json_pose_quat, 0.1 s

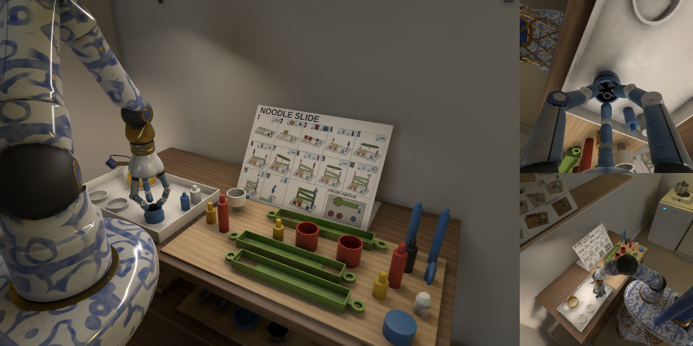R 398 178 67, 0 0 -100, 100 -1 0, 26, tips 0 -22 147, 18 11 147, -18 10 147. Base. Camera -151 -484 554, 78 45 -44, 50 -87 0
{"arm": {"position": [0.398, 0.178, 0.067], "rotation": [0.002, -0.710, -0.704, -0.001], "gripper": 0.026, "thumb": [0.000, -0.022, 0.147], "index": [0.018, 0.011, 0.147], "middle": [-0.018, 0.010, 0.147]}, "base": [0.000, 0.000, 0.000]}

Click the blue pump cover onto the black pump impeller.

{"arm": {"position": [0.397, 0.167, 0.092], "rotation": [0.002, -0.710, -0.705, -0.001], "index": [0.018, 0.011, 0.146], "middle": [-0.018, 0.010, 0.146]}}
